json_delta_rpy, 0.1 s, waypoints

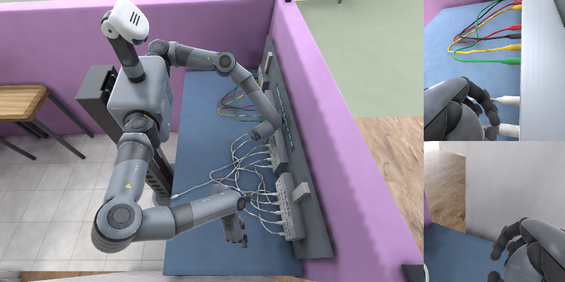R 426 -470 139, 41 5 -91, -6 -99 -8, 6, tips 17 31 108, 25 62 109, 6 44 75, -13 40 66. L 581 9 67, 40 -6 -91, 49 -83 27, 0, tips 14 -38 107, 24 -51 109, 6 -45 65, -13 -42 58. Base. Camera 333 -569 984, -3 53 -85, 100 -1 -4

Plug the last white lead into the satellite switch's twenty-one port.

{"right": {"position": {"x": -26.7, "y": 19.3, "z": -5.1}, "rotation": {"roll": 0.0, "pitch": 0.0, "yaw": -17.0}, "thumb": {"thumb_x": -0.1, "thumb_y": -0.2, "thumb_z": 0.0}, "index": {"index_x": 0.2, "index_y": 1.4, "index_z": 0.2}, "middle": {"middle_x": 0.0, "middle_y": -0.6, "middle_z": -0.5}, "ring": {"ring_x": -0.2, "ring_y": -0.2, "ring_z": -0.2}}, "left": {"position": {"x": -3.8, "y": -0.4, "z": 8.0}, "rotation": {"roll": -0.1, "pitch": 0.7, "yaw": 0.0}, "grip": 0.04, "thumb": {"thumb_x": 4.0, "thumb_y": 6.5, "thumb_z": 0.4}, "index": {"index_x": 1.0, "index_y": -10.2, "index_z": -0.6}, "middle": {"middle_x": 0.0, "middle_y": 0.6, "middle_z": 9.5}, "ring": {"ring_x": 0.0, "ring_y": 2.5, "ring_z": 7.2}}, "base": {"forward": 0.4, "left": 0.0, "turn_left": 0.0}}
